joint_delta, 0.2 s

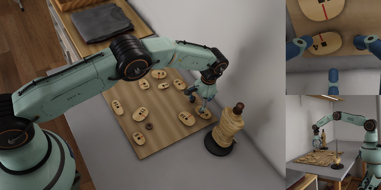R joints 19 63 51 2 61 -62, 634 -227 80, 1 -1 -100, 75 67 0, 69, tips 0 -43 146, 36 21 146, -37 21 146. Torso joints 311. Base. Camera 3 -503 961, 43 43 -80, 73 -68 2

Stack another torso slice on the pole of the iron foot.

R499499503499495502501t500500500i501500500m500500500
